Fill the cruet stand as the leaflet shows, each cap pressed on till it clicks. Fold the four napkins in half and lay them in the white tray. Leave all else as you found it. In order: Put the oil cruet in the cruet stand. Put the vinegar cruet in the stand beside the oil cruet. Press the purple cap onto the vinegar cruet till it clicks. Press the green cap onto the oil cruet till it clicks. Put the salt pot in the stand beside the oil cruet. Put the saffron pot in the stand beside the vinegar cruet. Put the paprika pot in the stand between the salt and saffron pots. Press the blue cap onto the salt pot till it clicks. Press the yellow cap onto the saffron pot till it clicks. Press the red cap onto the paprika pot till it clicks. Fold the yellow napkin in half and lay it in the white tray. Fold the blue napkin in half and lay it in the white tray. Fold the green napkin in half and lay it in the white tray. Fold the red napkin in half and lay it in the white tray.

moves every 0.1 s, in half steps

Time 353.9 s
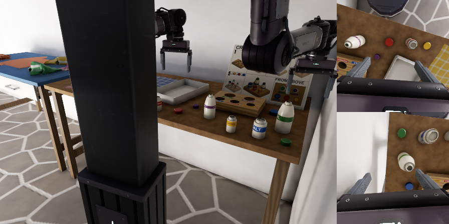C524 R624567438500600500407500537110e557518378 L507557493500600500407500537110e456517421

R497498500 L497498500
R490502501500504500500
R478506506500508500500
R465512512500514500500 L497500497
R452518518501520499500
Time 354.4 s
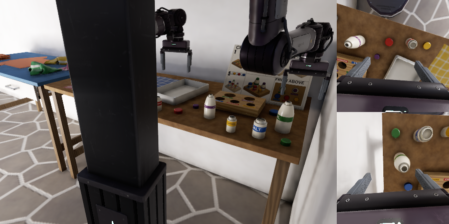C524 R619569441500600500411500545110e555519377 L507557493500600500407500537110e456517421

R454518517501520499500
R462514512500516500500
R478508509500510500500
hold
hold
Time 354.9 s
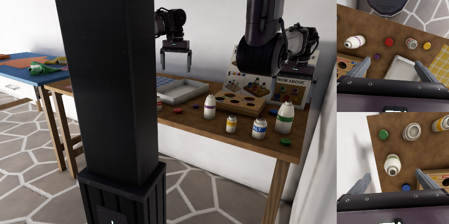C524 R612572443500600500416500554110e552519375 L507557493500600500407500537110e456517421

R497498497
hold
R495498497 B501500499
R490498495500498500500 B504500497
R485498495 B507499495
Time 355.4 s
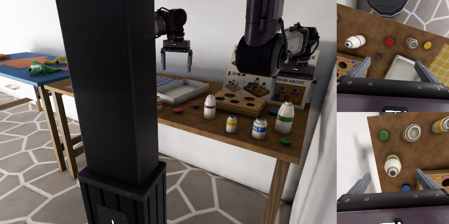C524 R612572443500600500416500554110e552519375 L508557494500600500407500538110e456517422

R483500496500498500500 B510499494
R482500495500496500500 B512499493
R481498493500496500500 B512499492
R482498492 B511499493
R486498491500498500500 B508499494
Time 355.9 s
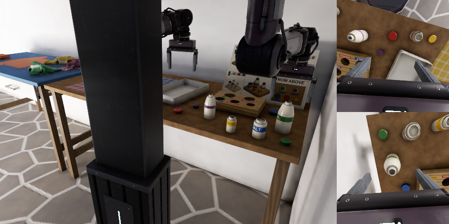C524 R612572444500600500416500554110e552520375 L514557499500600500408500540110e460517428

R490496493 B504499497
hold
hold
hold
hold
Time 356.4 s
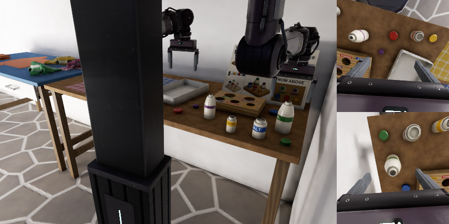C524 R612572443500600500416500554110e552520375 L515557499500600500409500540110e461517429

R499500501
hold
hold
hold
R497532497
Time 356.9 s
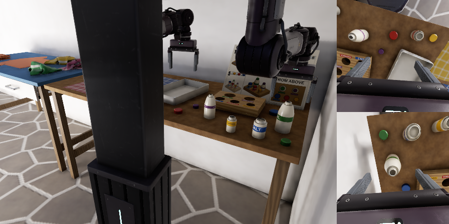C524 R612573443500600500416500554110e552520375 L515557499500600500409500540110e461517429

R497560497
R499542499
R499512499
hold
hold
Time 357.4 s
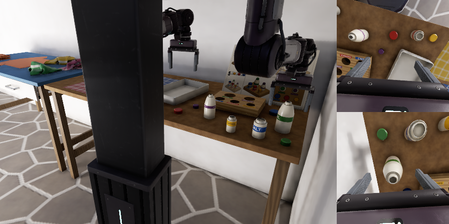C524 R612581443500600500416500554110e551520376 L515557499500600500409500540110e461517429

hold
hold
R497498500
R496496498
hold
hold
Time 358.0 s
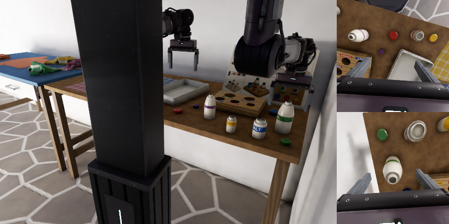C524 R612581443500600500416500554110e551520376 L515557499500600500409500540110e461517429

hold
hold
B501500499
R494498497 B503500498
R493498496 B504501497
R493500496500498500500 B505501497
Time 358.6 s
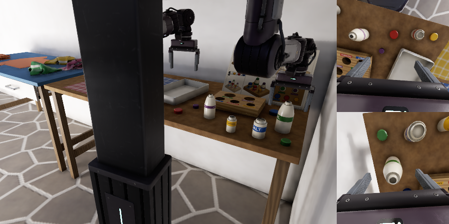C524 R612581443500600500416500554110e551520376 L516557500500600500409500541110e462517430

R492498494 B506501496
R489498491500498500500 B508501495
R487498490500498500500 B509502494
R489498491500496500500 B510502493
R486498491 B511502493
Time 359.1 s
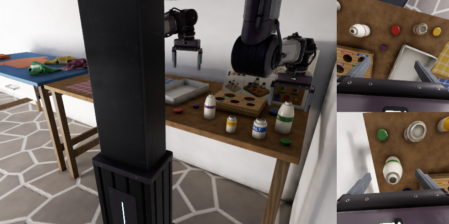C524 R612581443500600500416500554110e550520377 L520557504500600500410500543110e464517435

R484500490500496500500 B512502492
R484500487 B513502492
R484498487501496499500 B513502491
R481498488500496500500 B514502490
R480498486500496500500 B515502490
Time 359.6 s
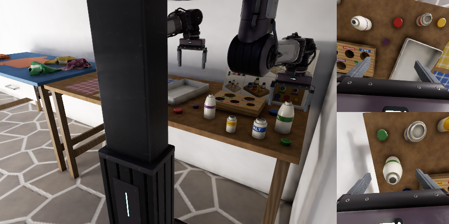C524 R612581443500600500416500554110e548520378 L526557510500600500411500546110e468517443

R483498486500496500500 B515502490
R482500487500496500500 B515503490
R481498485500496500500 B516503489
R479498484500496500500 B516503489
R481498486500496500500 B516502489
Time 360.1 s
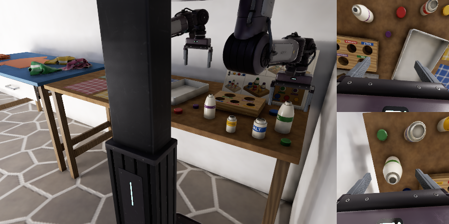C524 R612581443500600500416500554110e546519380 L534557518500600500413500550110e473517452

R481500486500496500500 B516502489
R482500487500496500500 B516503489
R483500486500496500500 B516503490
R480496486500496500500 B516502490
R480498487500496500500 B515502490
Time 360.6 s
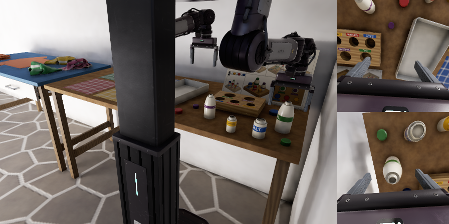C524 R612581443500600500416500554110e544518382 L542557524500600500415500553110e478517462

R484500488500496500500 B514503490
R485500486500496500500 B514502491
R484498488500496500500 B513502491
R484498488500496500500 B512502492
R486498489 B511502493
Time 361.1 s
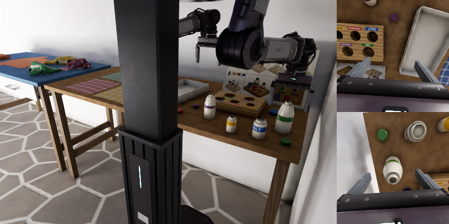C524 R612581443500600500416500554110e543517385 L549557529500600500417500556110e483517469

R487498491500498500500 B510502493
R489500492500498500500 B509502494
R489500492500498500500 B508501495
R490498493500498500500 B507501495
R492498494 B506501496
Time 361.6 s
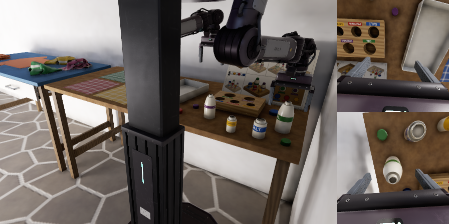C524 R612581443500600500416500554110e542516386 L553557533500600500419500558110e486517474

R493498495500498500500 B505501497
R495498497 B503500498
B502500499
hold
hold
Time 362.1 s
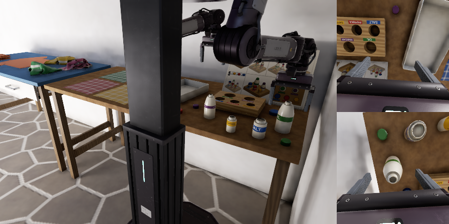C524 R612581443500600500416500554110e541516387 L554557534500600500419500558110e488517476

R498502499500500500470 L480504494500500500460
R498506499 L460508484500498500500
R497508501 L438514477
R497510501 L423518471500498500500
R498512499 L417520469500496500500
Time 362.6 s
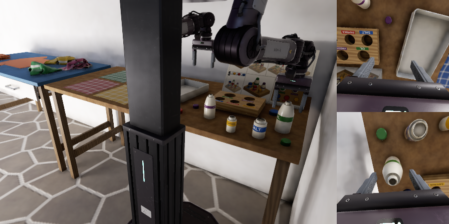C524 R612583443500600500416500554080e542516387 L542560529500600500418500557090e479519467

R498512499 L417520469500496500500
R497512501 L418520468500496500500
R497514501 L419520466
R498514499 L418520463500498500500
R498512499 L422516458
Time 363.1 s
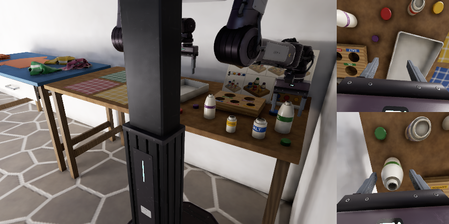C524 R612587443500600500416500554080e542516388 L519566520500600500416500555070e463518450

R498512499 L424514452
R500512500 L426514449
R500512500 L426514449
R498512499500502500500 L426512449
R498512499 L428512450
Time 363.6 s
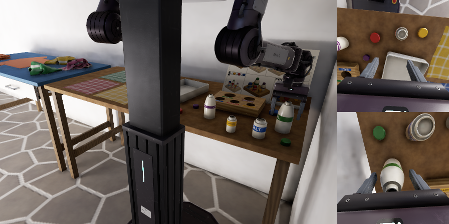C524 R612591443500600500416500554080e543517389 L497570505500600500416500555070e450508432

R500512500 L429512451
R500510500 L442510460
R500506500 L459508472
L477504484
hold
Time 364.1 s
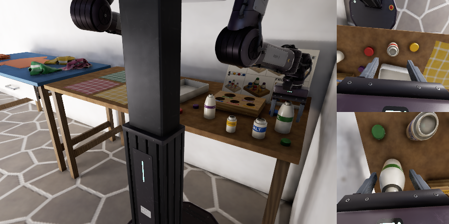C524 R612593444500600500416500554080e544517389 L485572497500600500416500555070e445498421

R498500499
hold
hold
hold
R498498499501500498460
R498500499501500498460
